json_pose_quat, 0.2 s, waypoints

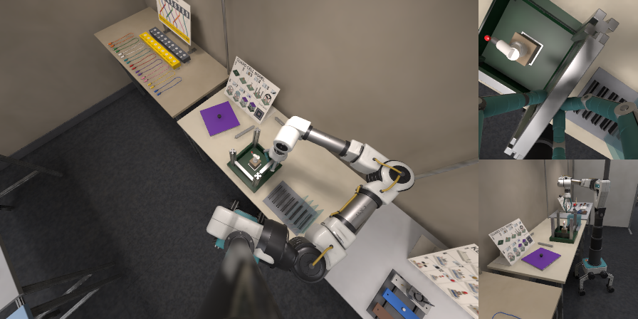R 381 -15 1126, 1 2 -100, -34 -94 -2, 12, tips 0 -21 199, 3 6 197, -7 5 197. Base. Head 24 69. Camera 28 17 1995, 33 15 -93, 40 -92 0
{"arm": {"position": [0.381, -0.015, 1.126], "rotation": [0.010, -0.985, 0.172, -0.006], "gripper": 0.012, "thumb": [0.000, -0.021, 0.199], "index": [0.003, 0.006, 0.197], "middle": [-0.007, 0.005, 0.197]}, "base": [0.000, 0.000, 0.000], "head": [0.415, 1.200]}

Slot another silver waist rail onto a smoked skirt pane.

{"arm": {"position": [0.382, -0.016, 1.120], "rotation": [0.010, -0.985, 0.171, -0.006], "gripper": 0.011, "thumb": [0.000, 0.008, 0.188], "index": [0.000, -0.016, 0.191], "middle": [-0.005, -0.012, 0.191]}, "base": [0.001, 0.000, 0.000], "head": [0.421, 1.200]}
